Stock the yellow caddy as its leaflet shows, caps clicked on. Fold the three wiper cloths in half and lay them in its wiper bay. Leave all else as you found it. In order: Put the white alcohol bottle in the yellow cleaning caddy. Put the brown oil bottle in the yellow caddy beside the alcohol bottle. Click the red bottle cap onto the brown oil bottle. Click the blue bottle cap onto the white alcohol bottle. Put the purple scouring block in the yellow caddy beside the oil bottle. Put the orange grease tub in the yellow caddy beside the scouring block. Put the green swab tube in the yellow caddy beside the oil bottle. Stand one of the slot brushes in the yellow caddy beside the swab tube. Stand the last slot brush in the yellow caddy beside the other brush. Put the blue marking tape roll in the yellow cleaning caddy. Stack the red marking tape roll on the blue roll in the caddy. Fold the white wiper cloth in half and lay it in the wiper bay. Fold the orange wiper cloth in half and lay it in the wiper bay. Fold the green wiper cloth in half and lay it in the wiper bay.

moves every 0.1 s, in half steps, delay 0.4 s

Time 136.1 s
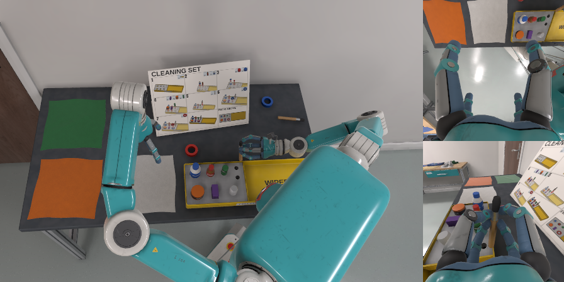C560 R557803413401515502512571569013t500489623i519500623m500516623r486500623e677773426 L470715367500600500566500575126t500573623i573500623m500427623r427500623e473694303

R501516462505484511500i478504488m499474484r523503486
R502528481i478504488m499474484r523503486
R501522493i478504488m499474484r523504486
R501508497i478504487m499474483r523504485
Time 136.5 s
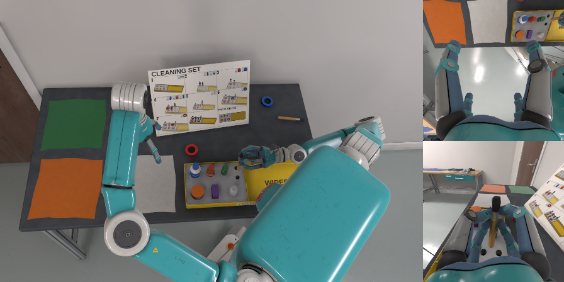C560 R557802401401505487494566575013t500489623i519500623m500516623r486500623e675776426 L470715367499600500566500575126t500573623i573500623m500427623r427500623e473694303

Ri478504487m499474483r523504485
Ri478504488m499474484r523504485
Ri478504488m499474484r523504486
Ri478504488m499474484r523504486
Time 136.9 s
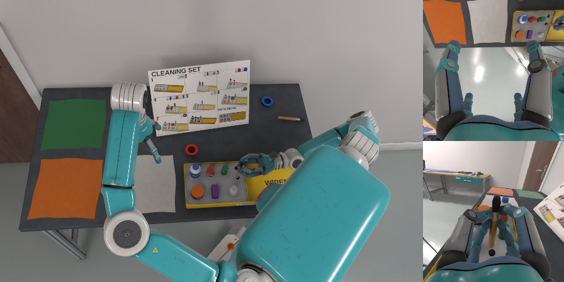C560 R557807395402501480485564575013t500489623i519500623m500516623r486500623e670776430 L470715367500600500566500575126t500573623i573500623m500427623r427500623e472694303

R500500500i478504488m499474484r523504486
R504504503i478504488m499474484r523504485
R506508504i478504488m499474484r523504485
R507510505i478504488m499474484r523504485
R506506504i478504488m499474483r523504485
R503502501i478504488m499474483r523504485
